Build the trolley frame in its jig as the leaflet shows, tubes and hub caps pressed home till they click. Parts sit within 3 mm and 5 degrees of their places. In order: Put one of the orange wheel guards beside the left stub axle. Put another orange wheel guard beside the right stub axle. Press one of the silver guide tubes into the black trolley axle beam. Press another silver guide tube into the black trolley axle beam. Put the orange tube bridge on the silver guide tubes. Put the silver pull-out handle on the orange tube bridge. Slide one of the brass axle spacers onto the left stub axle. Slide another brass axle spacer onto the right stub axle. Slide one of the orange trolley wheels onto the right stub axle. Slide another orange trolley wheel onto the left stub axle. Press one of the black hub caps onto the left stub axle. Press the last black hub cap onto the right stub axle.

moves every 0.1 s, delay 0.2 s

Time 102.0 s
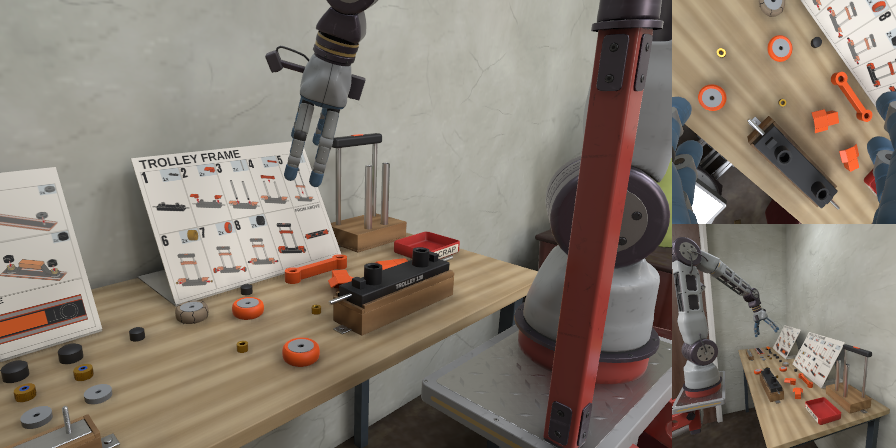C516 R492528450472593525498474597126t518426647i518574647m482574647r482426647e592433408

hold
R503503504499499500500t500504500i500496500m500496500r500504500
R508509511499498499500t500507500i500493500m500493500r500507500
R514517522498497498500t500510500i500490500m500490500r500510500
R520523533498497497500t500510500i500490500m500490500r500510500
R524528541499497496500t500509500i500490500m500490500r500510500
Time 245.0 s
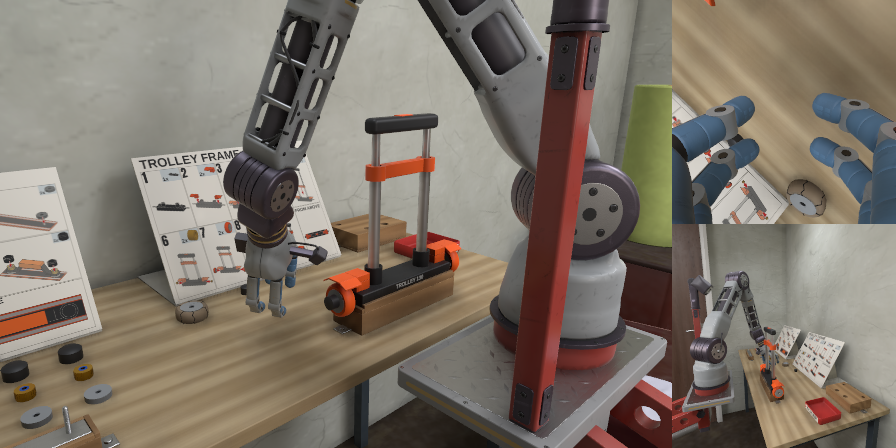C516 R477588455495586550476548416040t518472646i518528646m482528646r482472647e522450420

R488497526495512521500
R487499530495513520500
R486499534495514519500
R485500538494515518500
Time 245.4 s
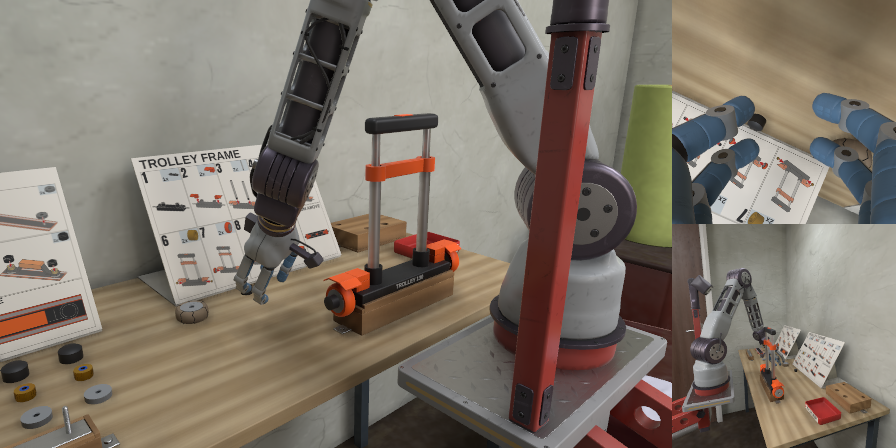C516 R471587465476584548449531419040t518472646i518528646m482528646r482472647e525448427

R485500539495516517500
R489502530496513514500
R493503519498508510500
R495506512500504506500
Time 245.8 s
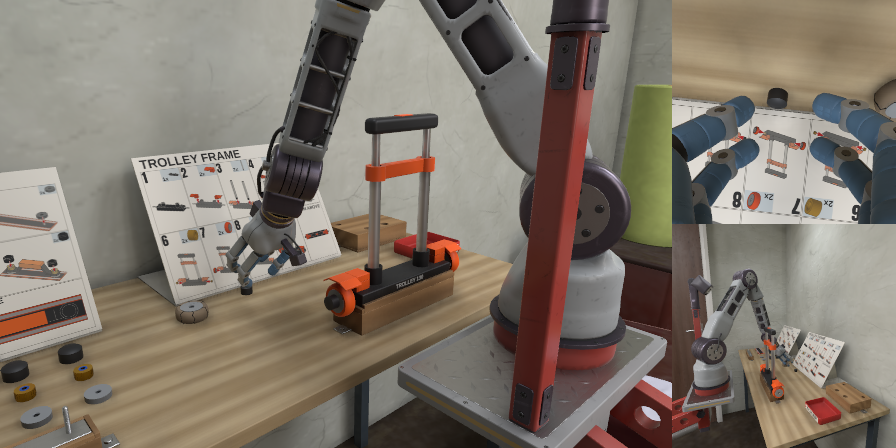C516 R464587480465581547428509431040t518472646i518528646m482528646r482472647e524451437

R494510509
R496508505
R498503502
hold
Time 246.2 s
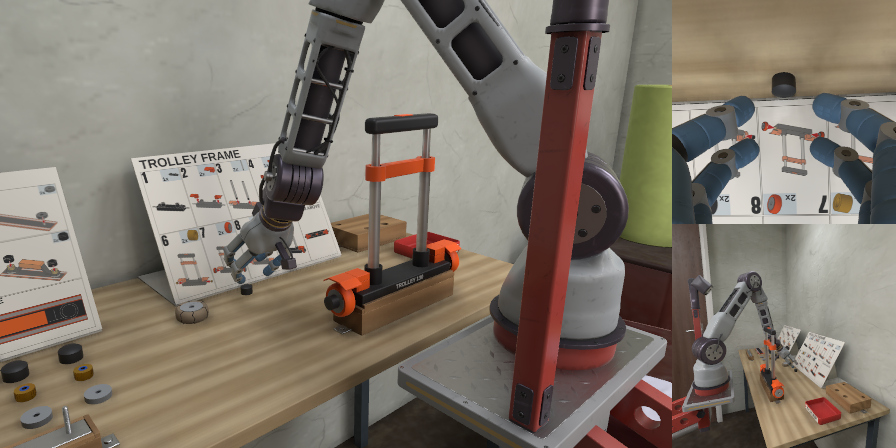C516 R461589486461578549422500437040t518472646i518528646m482528646r482472647e520454441

R500500500
R500501500
R497504504
R494508508t500501500i500499500m500499500r500502500
R492513510t500504500i500496500m500495500r500505500
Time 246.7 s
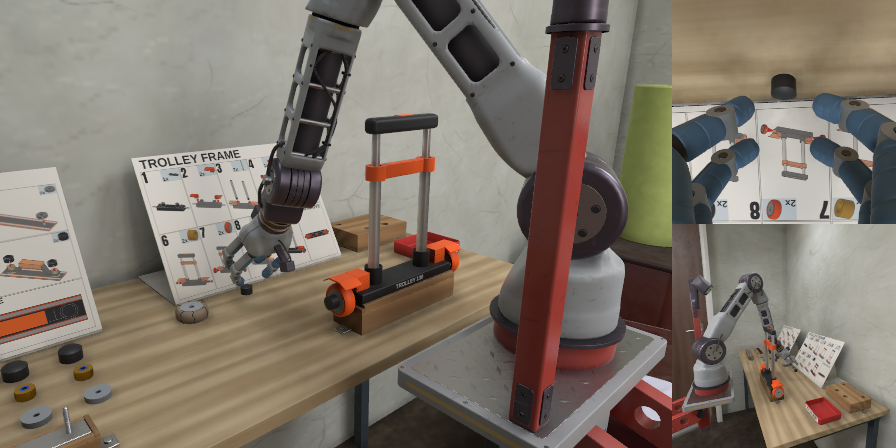C516 R461590487461578549422500437040t518472646i518528646m482528646r482472647e520455442

R492515510
R492515510t500504500i500496500
R494513508i500497499m500497499r500504499
R496508505t500505499i500492498m500492498r500509498
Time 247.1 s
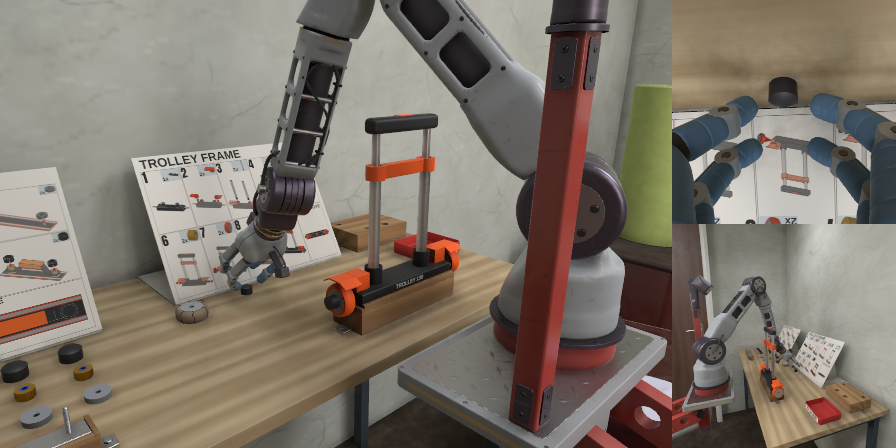C516 R457595490461578549422500437035t518475646i518526646m482525646r482476647e515459445

Rt500501500i500499500m500499500r500501500
Rt500502500i500497500m500497500r500503500
Rt500499501i500502501m500502501r500499501
Rt500503501i500498501m500497501r500503501
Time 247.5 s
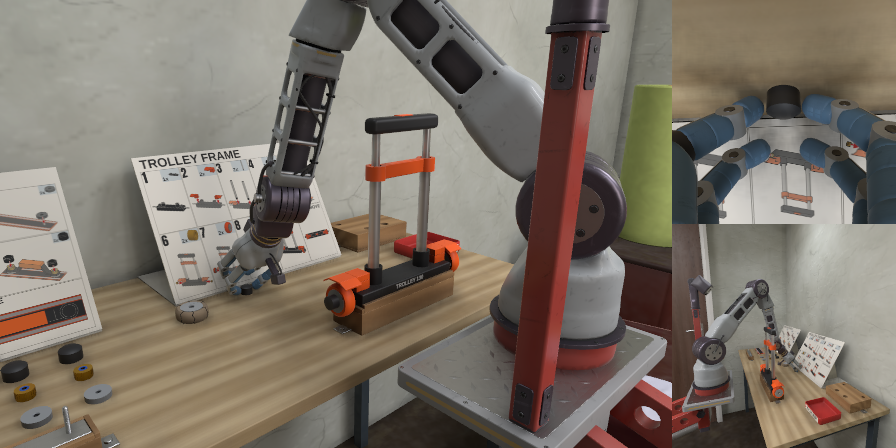C516 R456599493461578549422500437025t518479646i518520645m482519645r482482645e512462447

Rt500504501i500497501m500497501r500504501
Rt501505500m500496500r500505500
R500501500t501506500i500496500m500495500r500506500
Rt500501500i500500499m500495500r500506500
Ri500500499m500495500r500505500
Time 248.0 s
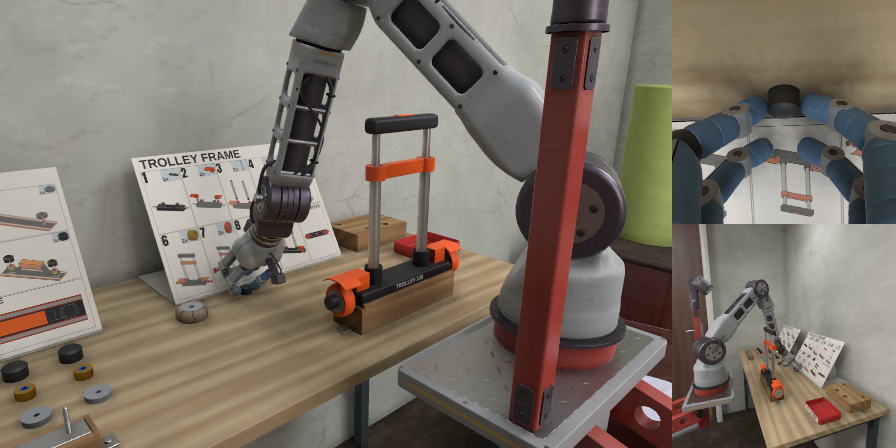C516 R456598493460578549422500437022t518482647i518520647m482517647r482484647e513462447

Rt500500499m500495500r500506500
Ri500501500m500495500r500506500
Rm500495500r500506500
Rm500495500
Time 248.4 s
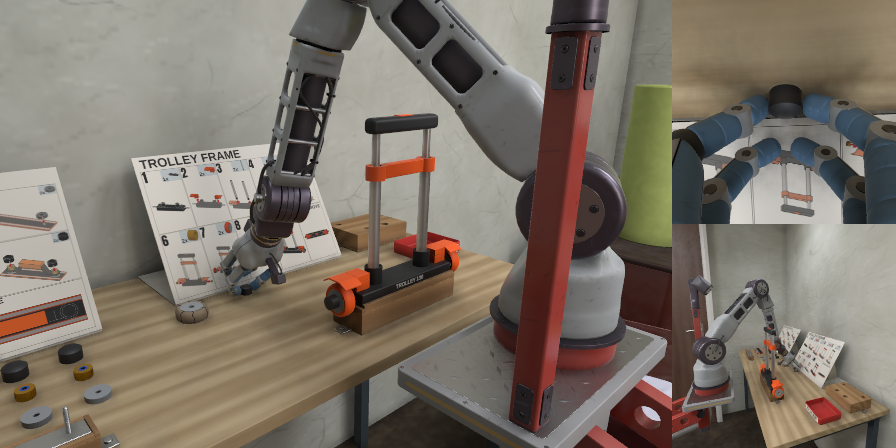C516 R456598493461578549422500437022t518483647i518520646m482512647r482490647e513462447

Rm500499499r500502499
Rt500504499i500495499m500494497r500506497
Rt500506498i500492498m500492496r500509495
R500500500
R502494498i500492498m500492497
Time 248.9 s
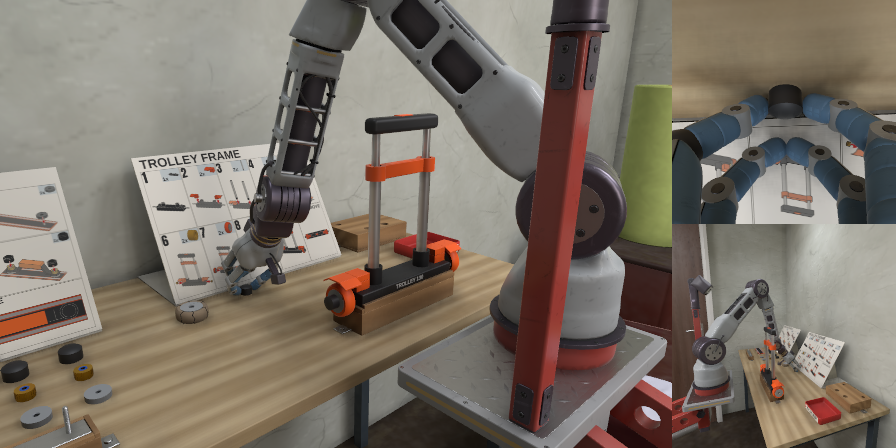C516 R456598493461578549422500437022t518483647i518520646m482508646r482495647e512462447

R503487496i500494498m500493497r500507497
R504482494t500503499i500496499m500495498r500505498
R504483494
R503488496
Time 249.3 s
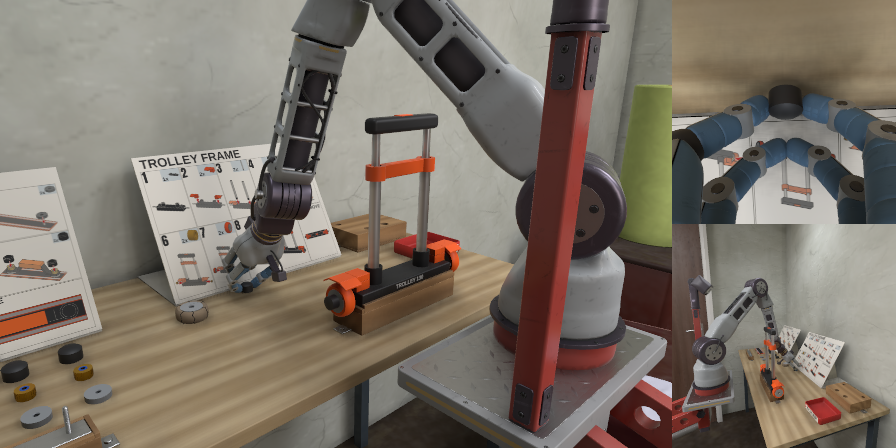C516 R456596492460578549422500437019t518484646i518519646m482508646r482496646e514460446

hold
hold
hold
R500495500t500504499i500494498m500493497r500507497
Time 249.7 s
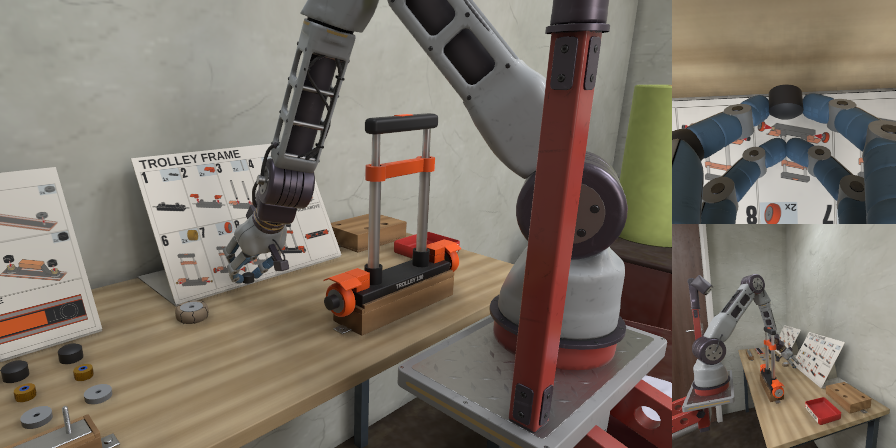C516 R458591490461578549422500437020t518484646i518520646m482508646r482495646e518456444

R501490501500502500500t500507497i500488496m500488495r500512494
R506491502502506499500t500510496i500484495m500484493r500516492
R514494505504511497500t500511496i500484495
R529495511505517494500
R543495518506521491500m500485492r500516492
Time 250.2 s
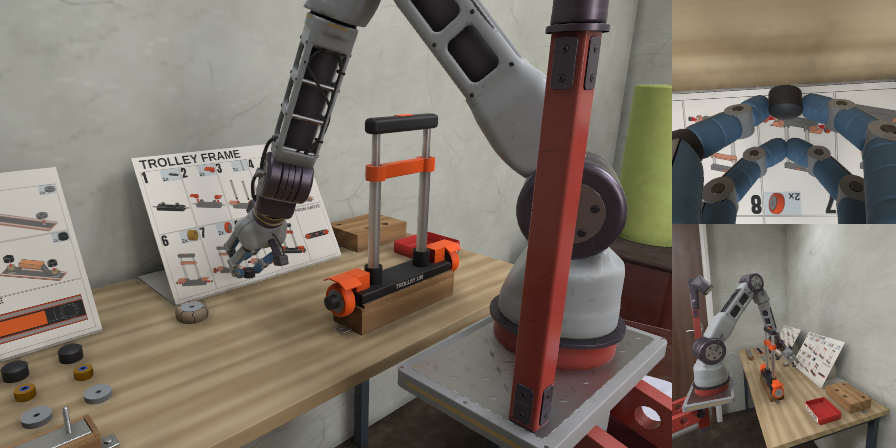C516 R459588491463577551420501440018t518484646i518519646m482507646r482496646e520455442

R551495521504524488500t500511495i500483493m500483491r500518490
R554495523502525487500t500514494i500479491m500480489r500521488
R554495524500525486500t500516493i500476489m500477487r500524486
R553495525498524486500t500519491i500473487m500474484r500527483
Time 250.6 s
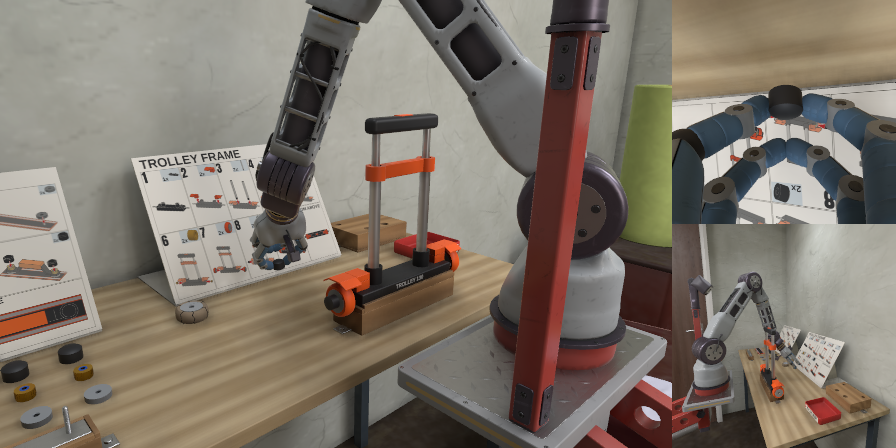C516 R475586498488576564408515465018t518485646i518519646m482507646r482496646e521454441

R551494525495524486500t500521490i500470485m500471482r500530480
R549494524492524486500t500523488i500467483m500468479r500532477
R547494523489524488500
R545495522486523490500r500532478
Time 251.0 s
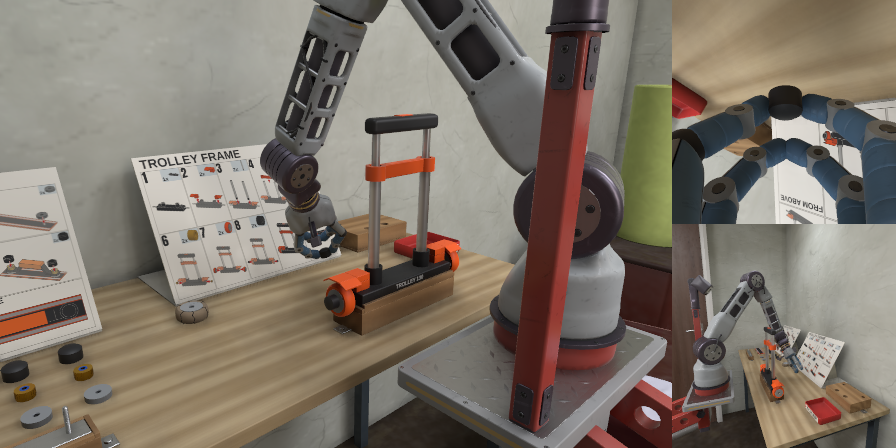C516 R499584508525577559406533497017t518485646i518518645m482506646r482496646e524454448

R543495521484523491500t500522489
R541497519483522493500
R540497517482521496500
R539497515482520499500
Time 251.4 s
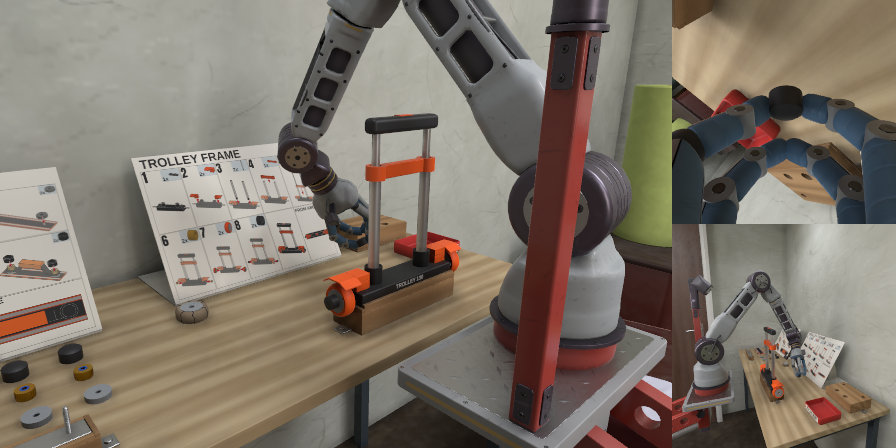C516 R518581516553579530415549520017t518486646i518518645m482506646r482497646e528457460

R537499513481520502500
R535500511481520505500
R534501509481519508500t500520490i500470485m500471482r500529481
R533502506482518510500t500513494i500479491m500480489r500521488
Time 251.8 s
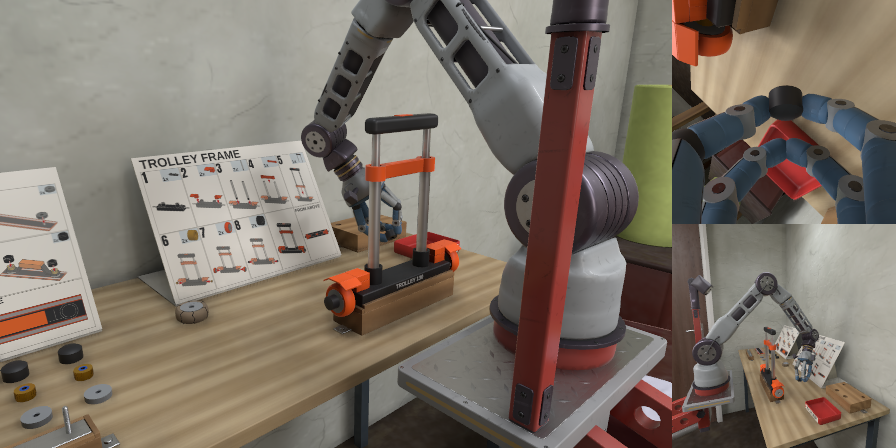C516 R535580522558581491424558529017t518486646i518518645m482506646r482497646e536461475

R532504503483518512500t500509497i500485495m500485493r500515493
R531505501485518515500
R530506498487518517500r500516492
R529507495489517519500
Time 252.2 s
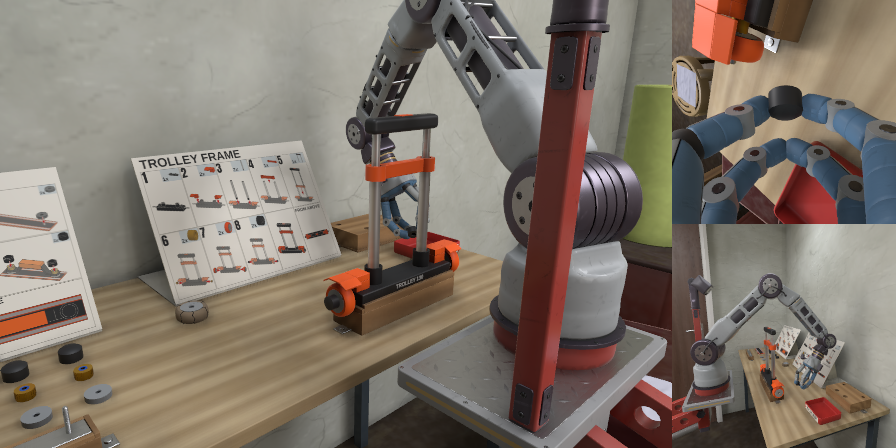C516 R548581523539581455425556535018t518485646i518518646m482507646r482496646e550466488

R527509492491517520500
R526511489493517521500
R525513486496516522500
R524514484499516522500
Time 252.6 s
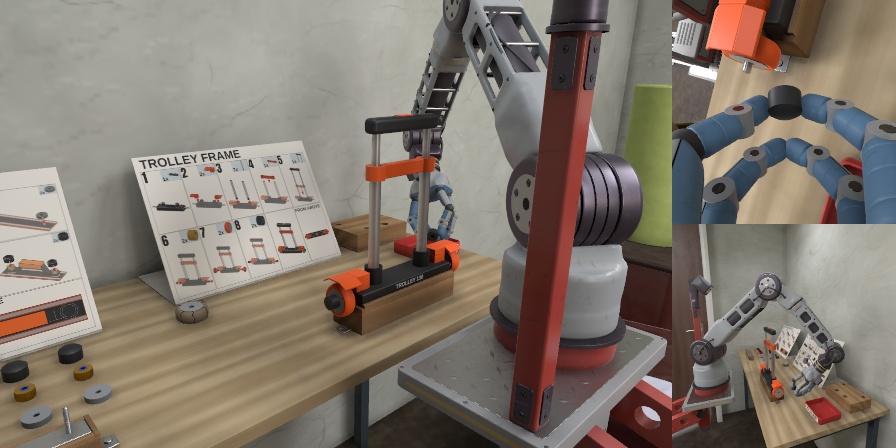C516 R559584521503577436421541546018t518484646i518518646m482507646r482496646e567469496

R521514482501516522500
R518515481503516521500
R513512484504514518500
R507508487504510513500
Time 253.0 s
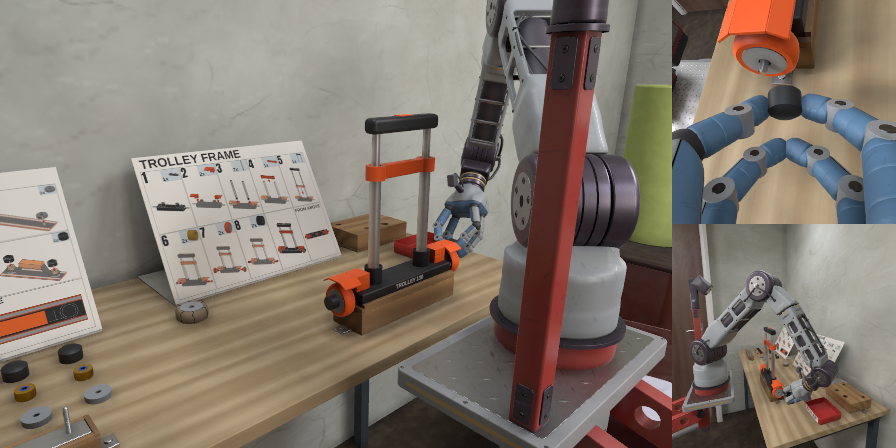C516 R567589515464569437425518563018t518484646i518518646m482507646r482496646e586471498

R500504490503506508500
R495502492
R495500495501501501500
hold
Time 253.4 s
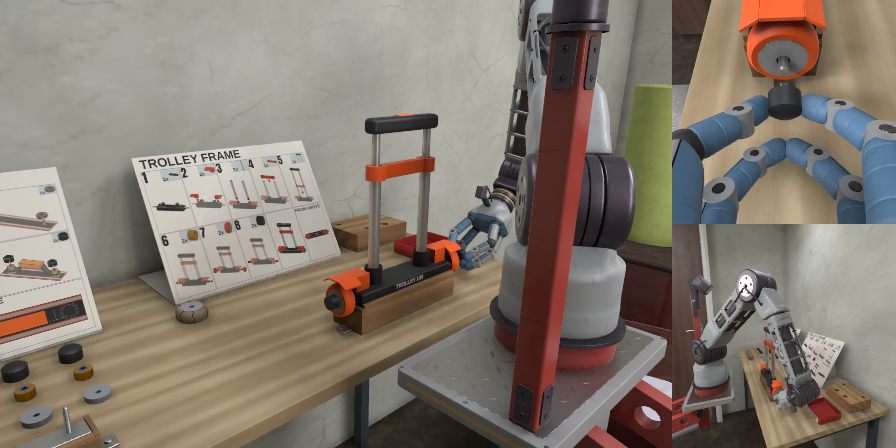C516 R570593509441562448434500575018t518484646i518518646m482507646r482496646e597472498

R500499500500500500500
hold
R499500500
R496500497499499499500
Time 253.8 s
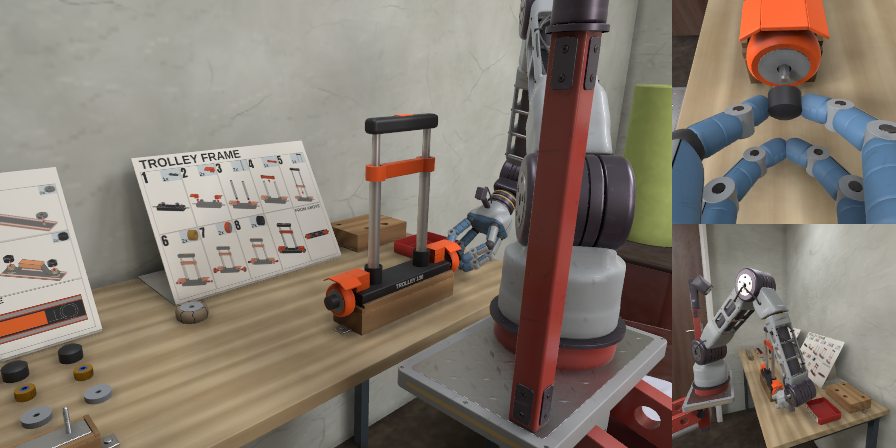C516 R569593508440562449435498576018t518484646i518518646m482507646r482496646e597471497

R492499494498498499500
R491499494499498499500
R493499494
R493500494
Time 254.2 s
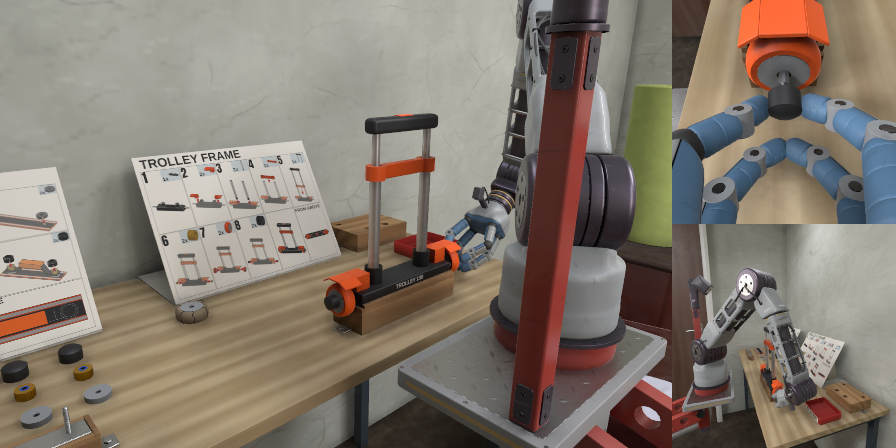C516 R567593507441562448433500575018t518484646i518518646m482507646r482496646e595471497

R493500494
R493500494
R493500494t501512495i500484494m500483491r500518490
R494500495t501515494i500481492m500480489r500521488
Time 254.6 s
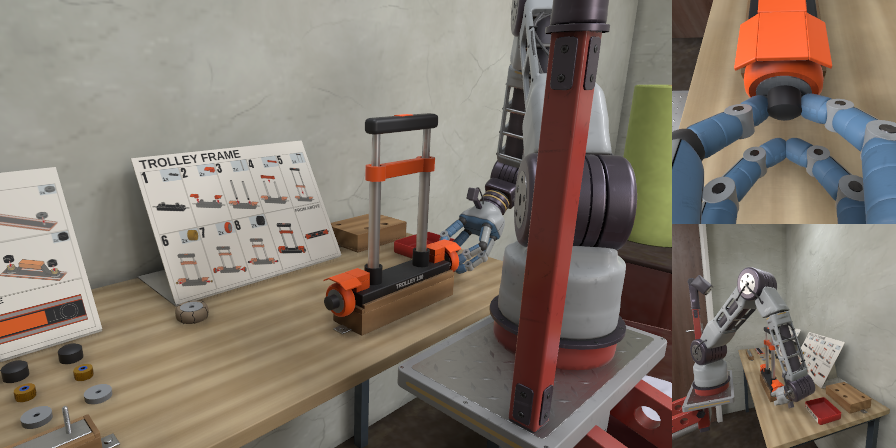C516 R564593505442562447433501574018t518484646i518518646m482507646r482496646e593469496

Rt501518492i500478490m500477486r500524485
R499500498t501520491i500474489m500474485r500527483
R501500500t501522489i500472486m500471481r500530480
R501500501t501524488i500469484m500468479r500532478
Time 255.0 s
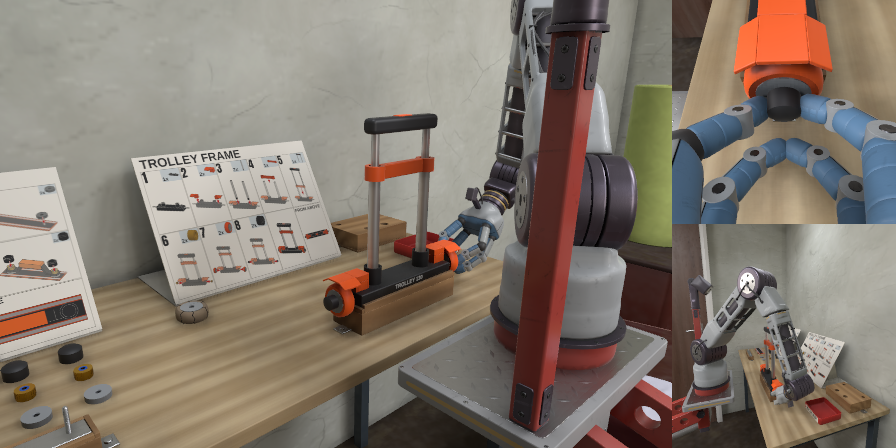C516 R564593504442562447433500574017t517484646i518517645m482506646r482496646e593469496

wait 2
Rt500512495i500483493m500483491r500518490
Rt499500500i500499500m500499500r500501500
Rt500499500i500501500m500501500r500499500
hold
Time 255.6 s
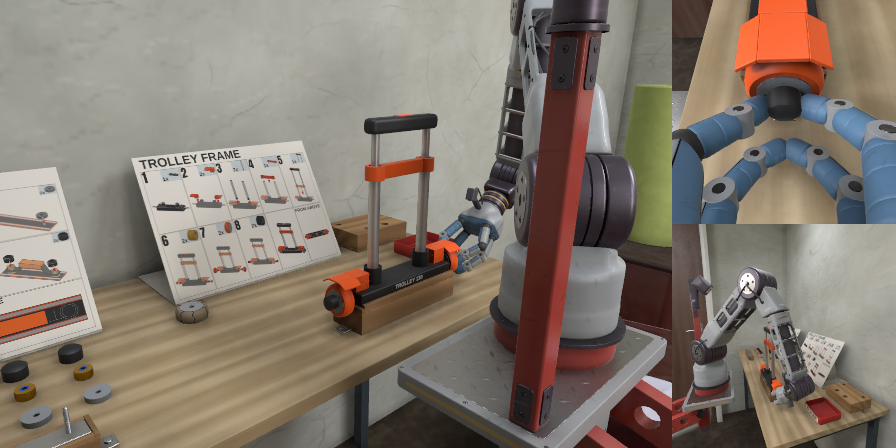C516 R564593504442562447433500574017t518484646i518518645m482506646r482496646e593470496

Rt500500499m500500499r500500499
Rt500499499i500500499m500500499r500500499
Rt500496500i500504500m500504500r500496500
Rt501491500i500511500m500512500r500488500
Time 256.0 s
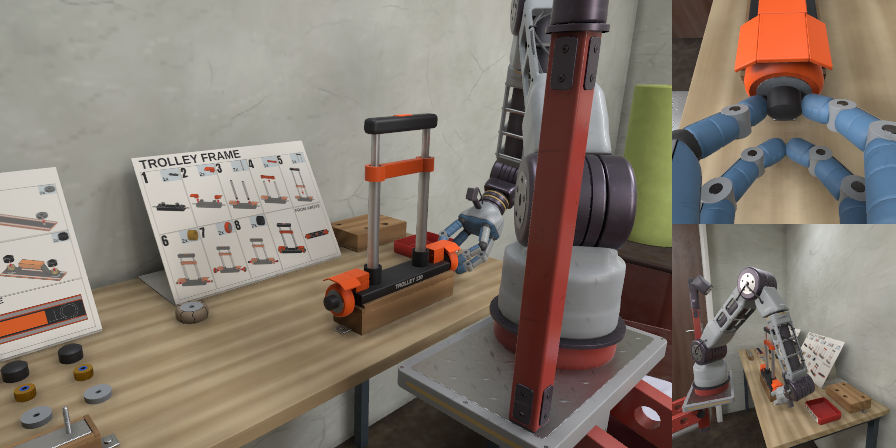C516 R564593504442562447433501574022t518482646i518520646m482509646r482494646e593469496

Rt501488501i500514501m500518501r500482501
Rt500492500i500510501r500481500
Rt500497500i500504501m500510501r500487500
Rt500501500
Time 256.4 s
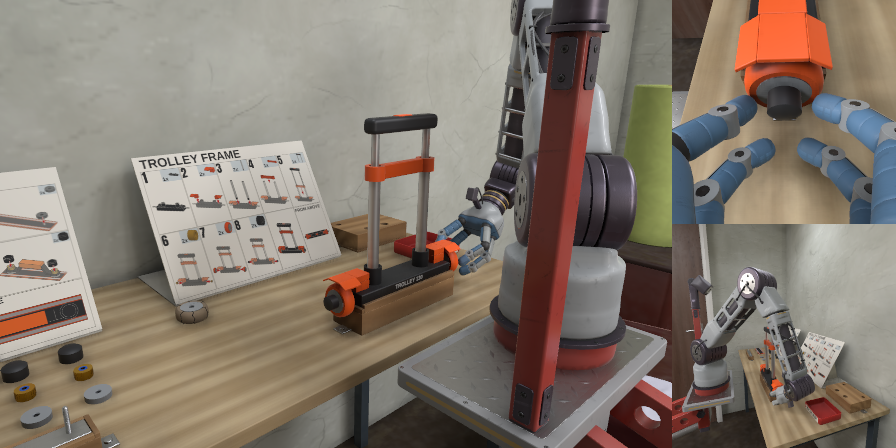C516 R564593504442562447433501574042t519472646i518530646m482521646r482482647e593469496

R504500503i500498500m500502500
R511499509
R518493515i500497500
R522484519i500497500
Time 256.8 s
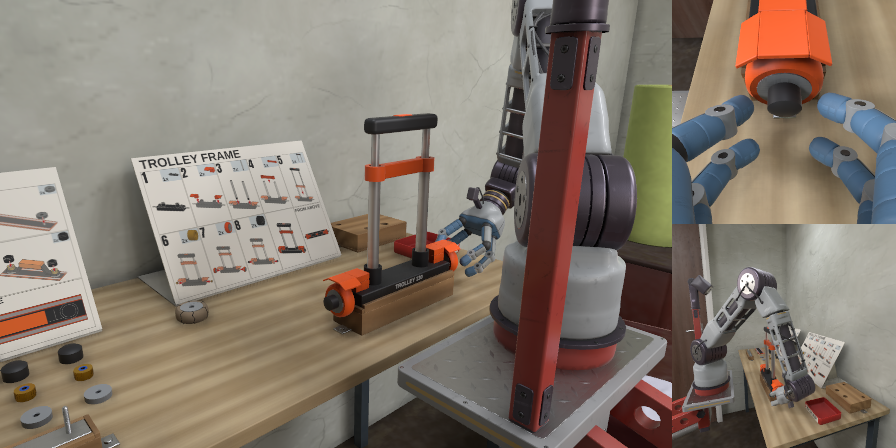C516 R565593505442562447433501574044t518472646i518532646m482527647r482472646e593470496

R522472519
R519462517
R515462514
R511470510
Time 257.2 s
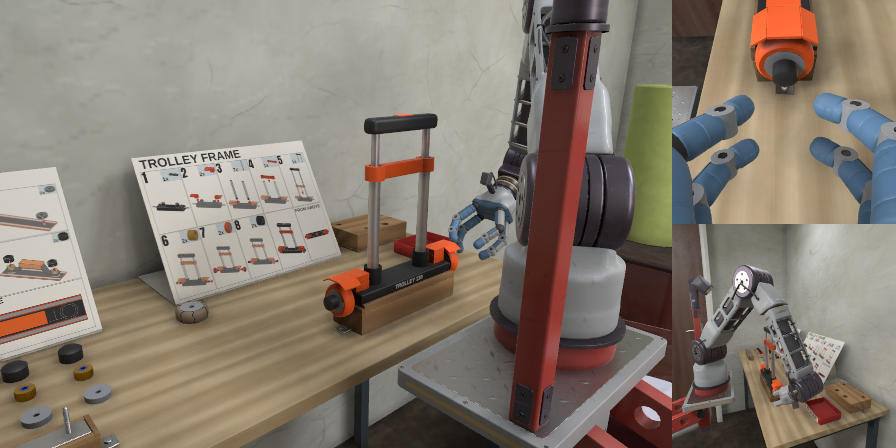C516 R574584513442562447433501574041t519472646i518529646m482528647r482472646e597469495

R507482506
R503492503
hold
hold
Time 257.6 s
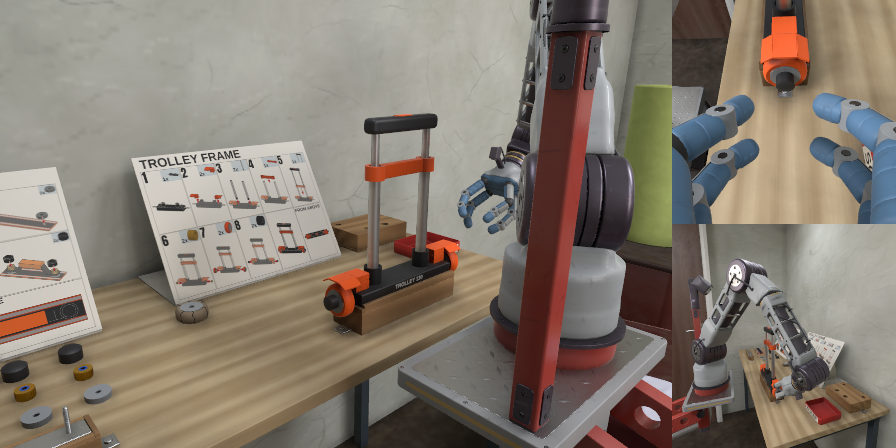C516 R578573517442562447433501574041t519472646i518528646m482528647r482472646e598464490

hold
hold
hold
hold
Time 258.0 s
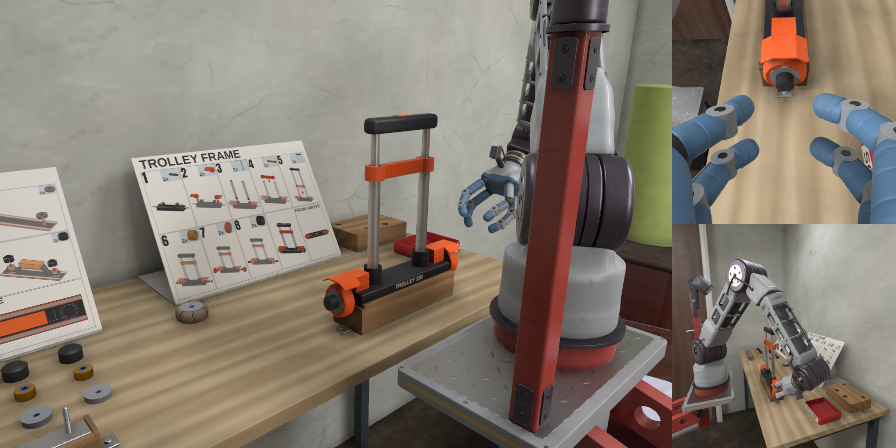C516 R578573517442562447433501574041t519472646i518528646m482528647r482472646e598464490

hold
hold
hold
hold
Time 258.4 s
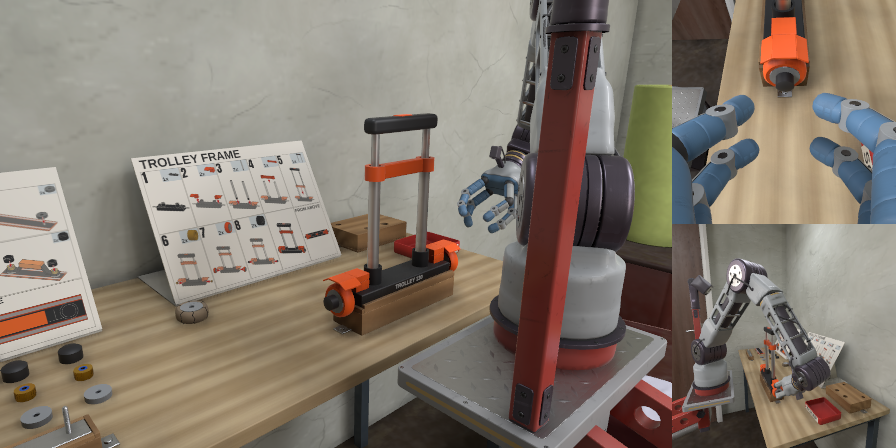C516 R578573517442562447433501574041t519472646i518528646m482528647r482472646e598464490

done
